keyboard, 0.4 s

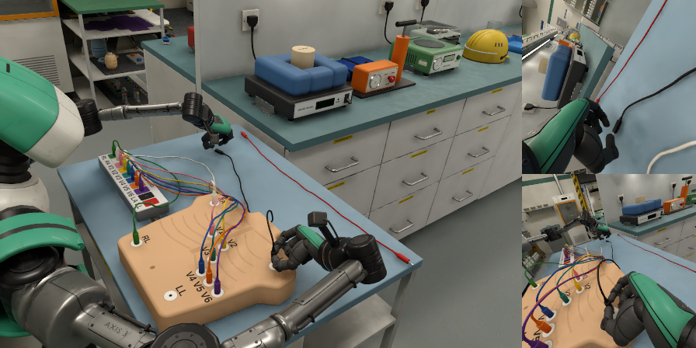R 50 602 637, -74 67 7, 9 0 100, 1, tips 17 36 107, 18 58 108, 7 45 63, -10 43 56, -22 42 51. L -112 652 1181, -23 91 35, -81 2 -58, 5, tips 17 -32 106, 18 -62 108, 6 -43 74, -10 -40 66, -21 -39 59. Base. Camera 1523, 3 53 84, 100 -5 0

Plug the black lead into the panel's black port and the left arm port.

R> d4 f2 x1 L> a1 r7 w3 i10 e1 j7 x1
